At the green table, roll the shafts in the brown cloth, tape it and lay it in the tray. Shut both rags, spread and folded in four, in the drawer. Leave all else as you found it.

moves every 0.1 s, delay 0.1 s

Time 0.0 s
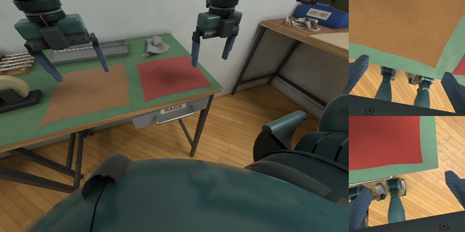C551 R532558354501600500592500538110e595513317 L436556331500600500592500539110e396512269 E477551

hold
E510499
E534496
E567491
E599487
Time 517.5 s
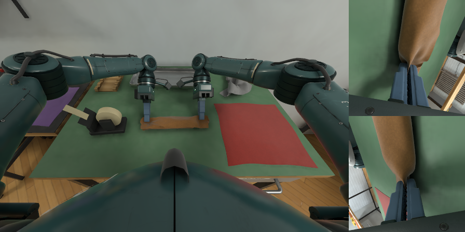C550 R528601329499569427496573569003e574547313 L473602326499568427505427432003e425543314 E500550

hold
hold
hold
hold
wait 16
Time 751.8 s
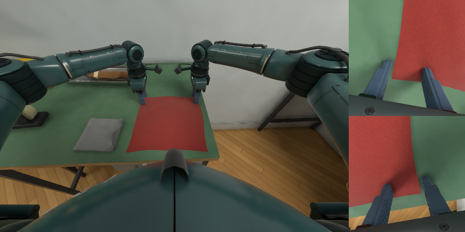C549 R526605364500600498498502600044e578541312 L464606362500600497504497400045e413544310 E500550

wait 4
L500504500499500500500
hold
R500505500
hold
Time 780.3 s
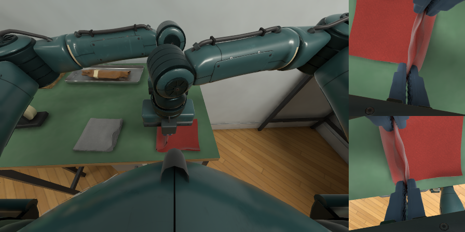C550 R496585303492599513600507506005e574528312 L496586324493599490400493495005e426535314 E500550

R512513502499500501500 L513513501500501501500
R512514501 L512513502500500501500
R512514501500500501500 L512514502
R511513501499500501500 L512514501500500501500
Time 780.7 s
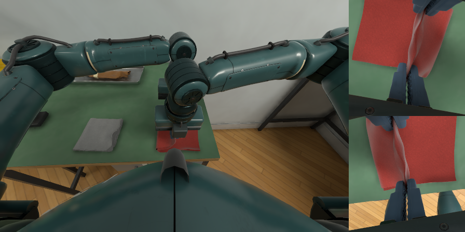C550 R502591304491599513599508506005e580532311 L501592325492599490400491496005e432538315 E500550

R511513501499500501500 L511513501
R511512501 L511511501
R508509501500500501500 L508509501500500501500
R505506501 L505506500
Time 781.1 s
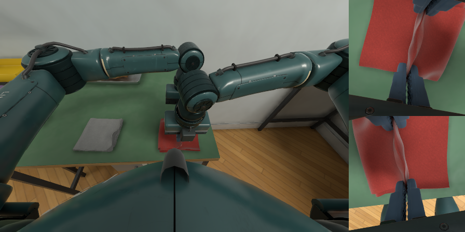C550 R506596304490599512599510506005e585535309 L506597325490599490401490496005e438541315 E500550

hold
hold
L500500500
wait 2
R498498500 L499498500
R497495500 L498495500
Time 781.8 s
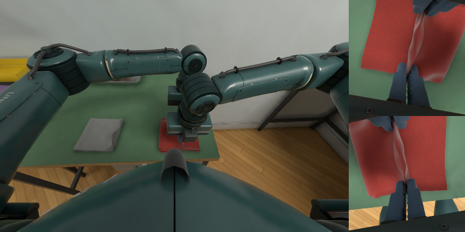C550 R507596304490599512599510506005e586536309 L506597325490599490401490496005e438541315 E500550

R494491499 L495490500
R492487499 L493487499
R491485499 L492485499501500499500
R491484499 L492485499
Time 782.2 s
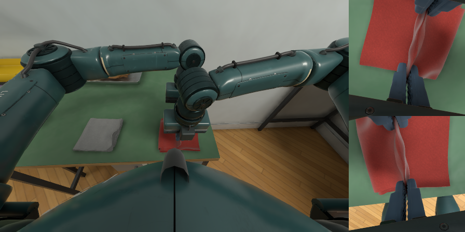C550 R504592304490599512599510506005e583533310 L504593325490599490401490496005e435538315 E500550

R491485499 L492484499
R491485499500500499500 L492484499e490490498
R491484499 L492484499500500499500e491489498
R491484499 L492484499
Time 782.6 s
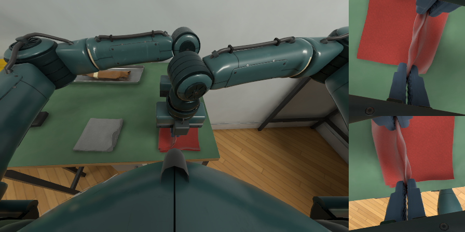C550 R500585303491599512599509506005e578529311 L500586325492599491400491496005e431534315 E500550

R491484499500500499500e490488501 L492484499
R492485499e490487500 L494486499
R498492500 L499492500
R505500501 L505500500
